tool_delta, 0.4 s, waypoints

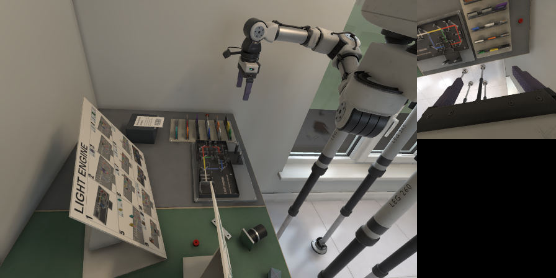R 173 355 814, 0 100 0, -10 0 99, 110. Base. Camera 1389, 6 60 80, 100 -10 0

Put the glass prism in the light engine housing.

R514433500500500484460 B500500500
